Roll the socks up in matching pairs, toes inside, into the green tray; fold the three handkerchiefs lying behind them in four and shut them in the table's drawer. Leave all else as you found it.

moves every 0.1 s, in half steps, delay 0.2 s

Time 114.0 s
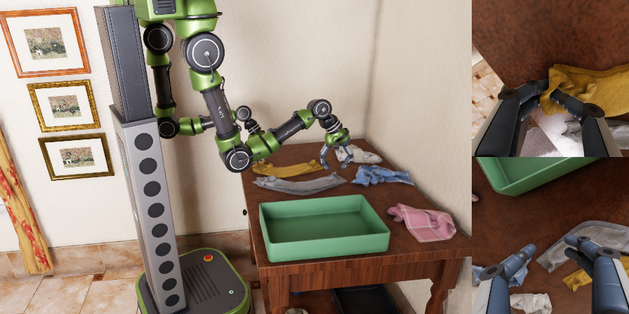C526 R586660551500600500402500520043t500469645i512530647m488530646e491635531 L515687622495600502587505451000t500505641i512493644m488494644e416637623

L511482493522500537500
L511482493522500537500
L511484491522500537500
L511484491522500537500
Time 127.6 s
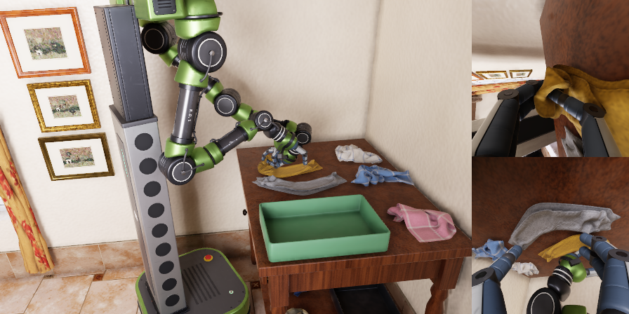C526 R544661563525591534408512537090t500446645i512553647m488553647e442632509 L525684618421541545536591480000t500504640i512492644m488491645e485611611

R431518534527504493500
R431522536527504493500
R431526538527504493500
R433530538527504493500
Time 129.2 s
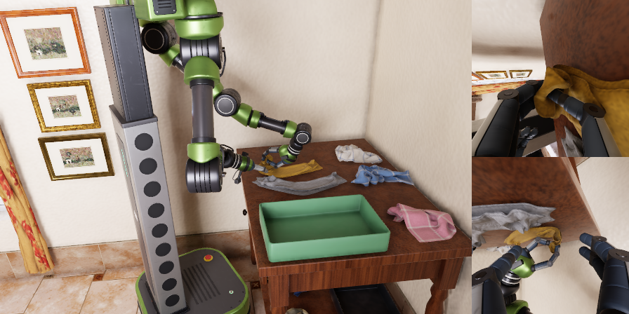C526 R509679587540558571413501549090t500446645i512553647m488553647e469622473 L525684618421541545536591480000t500504640i512492644m488491645e484611611

hold
hold
hold
hold
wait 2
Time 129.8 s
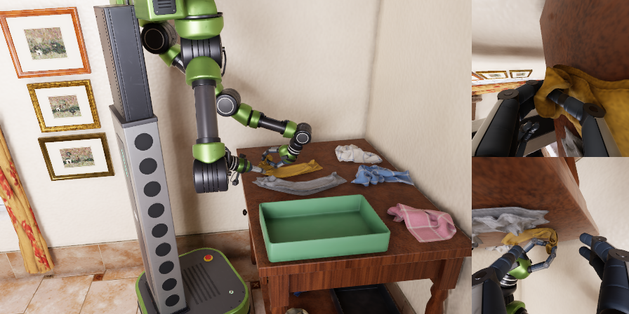C526 R507680588541556572413500550090t500446645i512553647m488553647e473623475 L525684618421541545536591480000t500504640i512492644m488491645e484611611

R498500502
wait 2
L502500498498500498500
L506502497497500496500
L513502494497500494500
L515502492495500491500
L517502490495500491500
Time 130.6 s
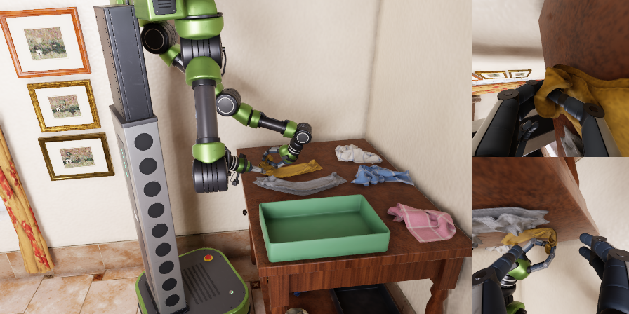C526 R507680588541556572413500550090t500446645i512553647m488553647e473623475 L525684617421542545537591479000t500504640i512492644m488491645e485610611

L515504490493500491500
L515504492495500491500
L513502494495500491500
hold
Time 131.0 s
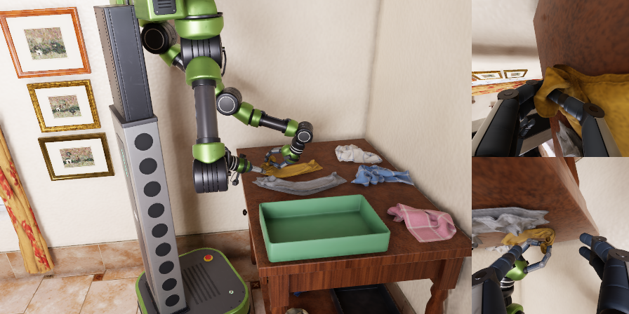C526 R507680588541556572413500550090t500446645i512553647m488553647e473623475 L528685616423547543541588477000t500504640i512492644m488491645e486609611

hold
L498500500
hold
hold
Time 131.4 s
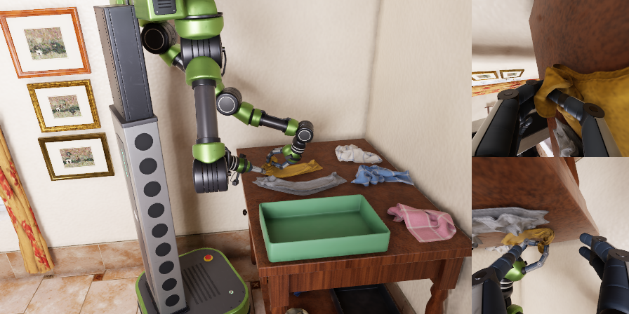C526 R507680588541556572413500550090t500446645i512553647m488553647e473623475 L530685615425550543544587475000t500504640i512492644m488491645e486609611

Lt500484491i500516492m500517491
L498498500t500496498i500506497m500507496
Lt500511504i500493501m500495501
Lt500516505i500489502m500490502
Lt500517505i500488502m500489502
Lt500510503i500492502
Lt500503501i500497500m500497500
hold
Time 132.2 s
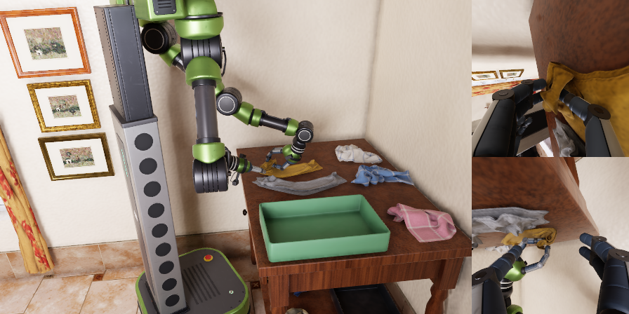C526 R507680588541556572413500550090t500446645i512553647m488553647e473623475 L530685615425550543544587475017t500517644i512484646m488484646e486609611

Lt500499500i500501500
hold
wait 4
L501498492497500494500t500502500i500498500m500498500
L506496485494500487500t500503500i500497500m500497500
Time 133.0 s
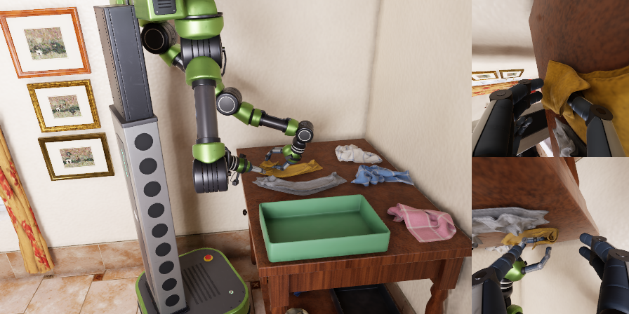C526 R507680588541556572413500550090t500446645i512553647m488553647e473623475 L530685615425550543544587475022t500520646i512481647m488481646e486609611

L512496481488500480500
L518496482487500476500t500502500i500497500m500498500
L522498485485500474500
L524500485487500476500t500501500
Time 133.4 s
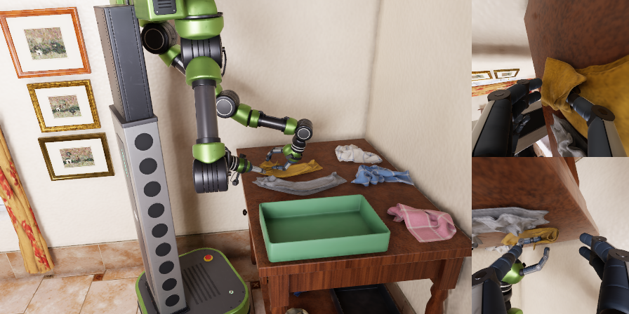C526 R507680588541556572413500550090t500446645i512553647m488553647e473623475 L532685612428556541549583472027t500523646i512479647m488478646e483612611

L520504488488500480500
L511508493490500485500
L502508498493500489500
L496508502
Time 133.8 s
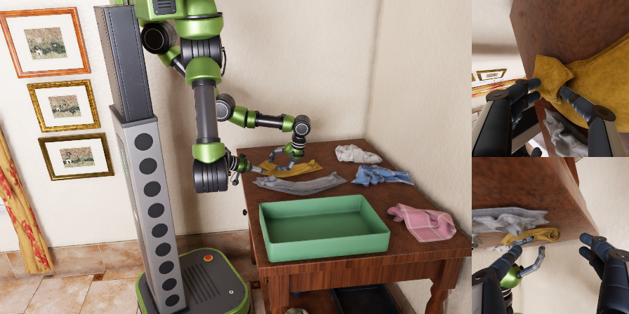C526 R507680588541556572413500550090t500446645i512553647m488553647e473623475 L535686610436567536559574467029t500524646i512477647m488478646e478616612

hold
hold
hold
hold
